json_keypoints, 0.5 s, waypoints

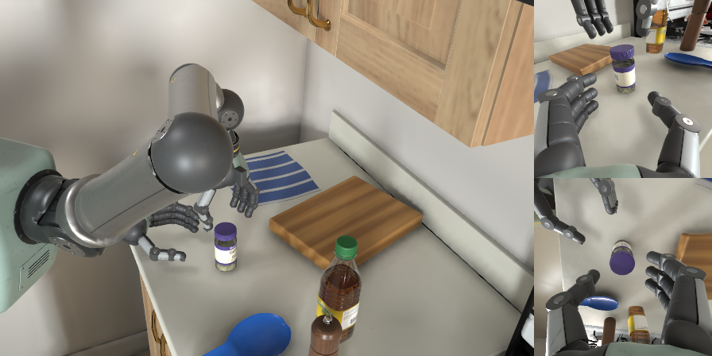R 289 -402 138, 1 0 -100, 90 -44 1, 68, tips 0 -44 145, 23 42 147, 0 42 147, -23 42 147. L 275 -314 59, 19 -96 -19, -97 -15 -19, 75, tips 0 47 145, 23 -46 147, 0 -46 147, -23 -46 147. Camera -509 -763 810, 79 27 -55, 34 -94 3
{"right": {"points": [288.1, -401.4, 257.9, 249.8, -382.6, 137.4, 328.8, -421.1, 138.3], "thumb": [0.0, -44.0, 144.7], "index": [23.0, 41.5, 146.7], "middle": [0.0, 41.5, 146.7], "ring": [-23.0, 41.5, 146.7]}, "left": {"points": [252.1, -198.8, 82.2, 228.9, -321.5, 50.1, 320.7, -307.0, 67.8], "thumb": [0.0, 46.8, 145.2], "index": [23.0, -45.6, 146.8], "middle": [0.0, -45.6, 146.8], "ring": [-23.0, -45.6, 146.8]}}

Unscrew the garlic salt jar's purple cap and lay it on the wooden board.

{"right": {"points": [288.7, -401.3, 256.8, 248.8, -382.9, 136.8, 328.5, -420.8, 136.9], "thumb": [0.0, -44.1, 144.6], "index": [23.0, 41.9, 146.7], "middle": [0.0, 41.9, 146.7], "ring": [-23.0, 41.9, 146.7]}, "left": {"points": [250.0, -197.0, 68.7, 224.5, -322.3, 51.2, 318.3, -305.1, 51.0], "thumb": [0.0, 47.2, 145.2], "index": [23.0, -45.9, 146.8], "middle": [0.0, -45.9, 146.8], "ring": [-23.0, -45.9, 146.8]}}
